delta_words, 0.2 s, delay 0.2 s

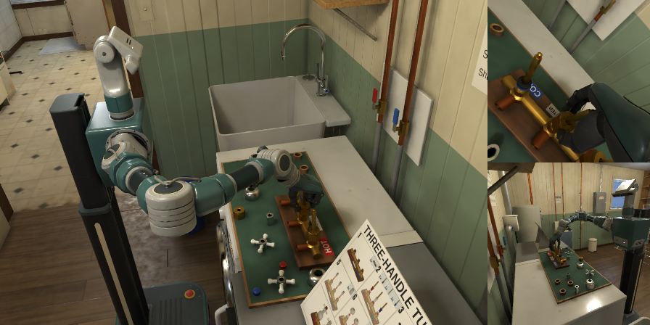R 127 792 955, 0 100 1, 91 0 42, 30, tips 15 25 124, 23 69 125, 6 70 125, -10 43 56, -22 42 51. Base. Camera 903, -4 55 83, 100 6 0

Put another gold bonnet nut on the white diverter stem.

R left 3 down 7 near 1 tipnear 1 cw 38 tipleft 1 close 15t501519495i499490498m499491497r500500500l500500500 B500500500
